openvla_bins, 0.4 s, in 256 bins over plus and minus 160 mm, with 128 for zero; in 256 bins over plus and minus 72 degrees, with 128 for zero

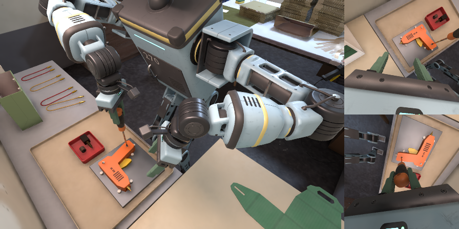R -181 7 675, 0 70 71, -23 70 -68, 32. L -57 136 574, -51 62 60, -2 -71 70, 68. Base. Camera 712, 1 -70 -71

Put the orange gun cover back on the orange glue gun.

129 123 123 128 115 115 2 128 128 128 128 128 128 158 128 128 128
